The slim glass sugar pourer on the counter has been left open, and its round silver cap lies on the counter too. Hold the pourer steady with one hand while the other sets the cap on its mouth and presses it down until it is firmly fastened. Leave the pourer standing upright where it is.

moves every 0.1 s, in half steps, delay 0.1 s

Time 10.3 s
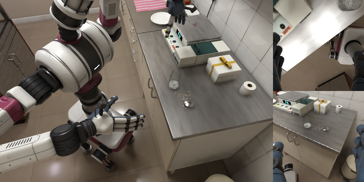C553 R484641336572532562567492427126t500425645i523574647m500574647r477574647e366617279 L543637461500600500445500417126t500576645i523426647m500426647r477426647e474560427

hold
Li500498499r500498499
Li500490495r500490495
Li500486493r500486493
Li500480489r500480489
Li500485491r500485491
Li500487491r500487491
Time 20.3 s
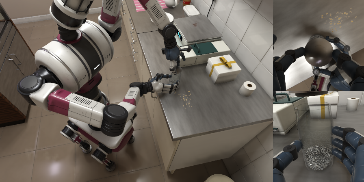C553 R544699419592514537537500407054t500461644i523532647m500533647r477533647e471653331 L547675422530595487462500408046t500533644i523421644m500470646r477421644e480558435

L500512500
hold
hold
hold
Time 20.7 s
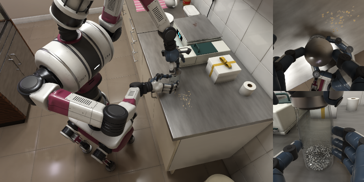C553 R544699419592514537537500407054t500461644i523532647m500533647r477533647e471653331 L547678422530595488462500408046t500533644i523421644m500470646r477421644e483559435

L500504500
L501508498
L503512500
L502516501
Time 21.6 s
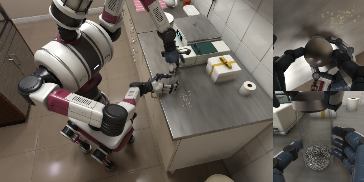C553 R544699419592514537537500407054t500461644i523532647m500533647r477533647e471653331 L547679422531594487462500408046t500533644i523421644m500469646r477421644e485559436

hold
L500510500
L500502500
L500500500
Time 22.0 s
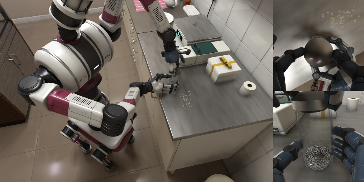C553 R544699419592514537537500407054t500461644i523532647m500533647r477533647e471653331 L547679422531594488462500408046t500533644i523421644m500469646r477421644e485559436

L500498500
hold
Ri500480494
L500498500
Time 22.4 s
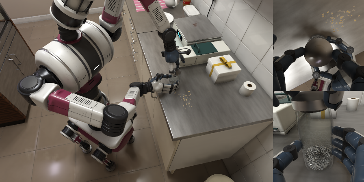C553 R544699419592514537537500407054t500461644i523532647m500533646r477533647e471653331 L547679422530595488462500408046t500533644i523421644m500469646r477421644e484559435

hold
R500500500
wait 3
Rt500529493i500483496m500483496r500483496 Lt500472491i500501501m500542482r500501501
Rt500512499i500493499m500493499r500493499 Lt500488497m500519495
Rt500499500i500501500m500501500r500501500 Lt500501500i500500499m500500501r500500499
Rt500498500i500502500m500502500r500502500 Lt500502500i500500499m500499500r500500499
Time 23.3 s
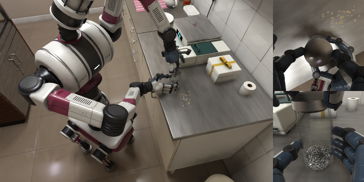C553 R544699419592514537537500407055t500460645i523532647m500533647r477533647e471652331 L547679422530595488462500408048t500533644i523422645m500468646r477422645e484559435

Rt500498500i500503500m500503500r500503500 Lt500503500m500498500
Rt500497500i500504500m500504500r500504500 Lt500504500i500499500m500497499r500499500
Rt500490500i500512500m500512500r500511500 Lt500508500i500492496m500492499r500492496
Rt500491500m500510500 Lt500506501i500484491m500493500r500484491
Rt500496500 Lm500495500
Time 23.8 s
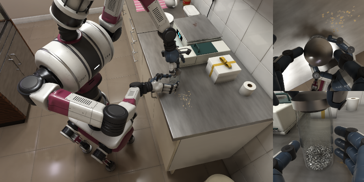C553 R544699419592514537537500407065t500456645i523538647m500539647r477539647e471653331 L547679422530595488462500408057t500538644i523420643m500463646r477420643e483559435

Li500485490r500485490
Lt500501500i500490493r500490493
Li500492494r500492494e507498516
Le511496530
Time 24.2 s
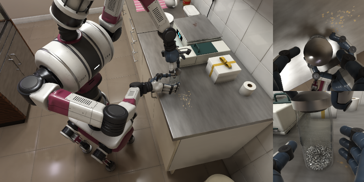C553 R544699419592514537537500407076t500451645i523546647m500546647r477546647e471653331 L547679422530595488462500408066t500542645i523402632m500459646r477402632e483559435

Le513496534
Le511498530
Le511498527
Le511498525
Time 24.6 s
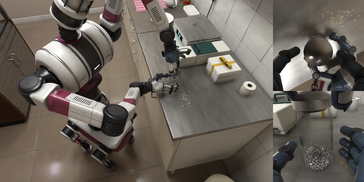C553 R544699419592514537537500407076t500451645i523546647m500546647r477546647e471653331 L547679422530595488462500408066t500543645i523398630m500459646r477398630e486558441

Le511498525
Le511500525
Le511500525
Le511500525
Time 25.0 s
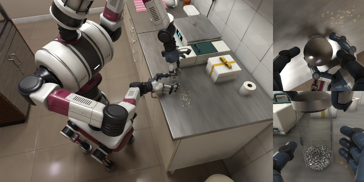C553 R544699419592514537537500407076t500451645i523546647m500546647r477546647e471653331 L547679422530595488462500408066t500543645i523398629m500459646r477398629e488558447

Le512502526
Le512502529
Le513504532
Le514506536
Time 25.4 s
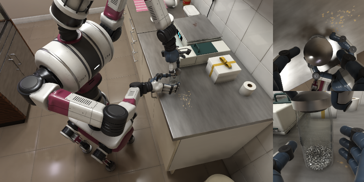C553 R544699419592514537537500407076t500451645i523546647m500546647r477546647e471653331 L547679422530595488462500408066t500543645i523398629m500459646r477398629e491558452

Le519508542
Le523510551
Le528516560
Le536524572
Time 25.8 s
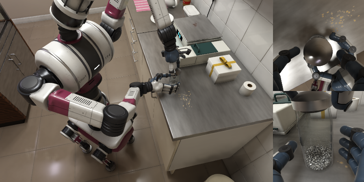C553 R544699419592514537537500407076t500451645i523546647m500546647r477546647e471653331 L547679422530595488462500408066t500543645i523398629m500459646r477398629e495560461

R498500499 L500498500e541534584
R487502494 L500490500e536542591
R475502489 L498478499e539558603
R463498485 L498466499e545582621
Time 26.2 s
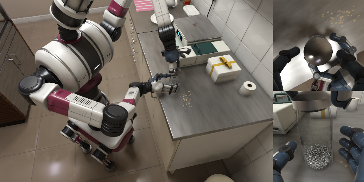C553 R543699419592514537537500407076t500451645i523546647m500546647r477546647e471653330 L547678422530595488462500407066t500543645i523398629m500459646r477398629e502567478

R456494484 L499456502e541586607
R446490478 L496448505e529580584
R429482469 L492434504e518568565
R423478467 L486428504e511554549
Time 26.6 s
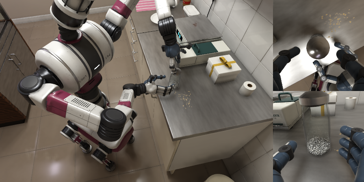C553 R534698415592514537537500407076t500451645i523546647m500546647r477546647e469652325 L546669422530594488462500408066t500543645i523398629m500459646r477398629e510584500

R429472472 L485430506e506536534
R441474477 L488444505e505524519
R457478482 L490458502e507518511
R475486489 L493474502e506512505
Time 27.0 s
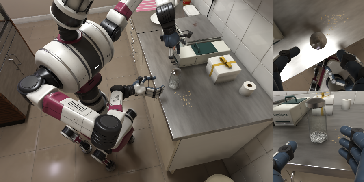C553 R519693409592514537537500407076t500451645i523546647m500546647r477546647e465648316 L544654423531594487462500407066t500543645i523398629m500459646r477398629e512593508

R490492497
hold
R500500500
hold
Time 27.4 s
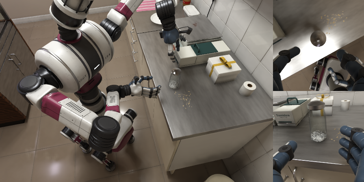C553 R515691408592514537537500407076t500451645i523546647m500546647r477546647e464647315 L543651424530595488462500407066t500543645i523398629m500459646r477398629e513594509

hold
hold
hold
hold
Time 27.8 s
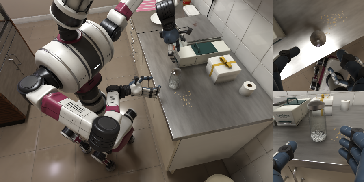C553 R515691408592514537537500407076t500451645i523546647m500546647r477546647e464647315 L543651424530595488462500407066t500543645i523398629m500459646r477398629e513594509

hold
hold
hold
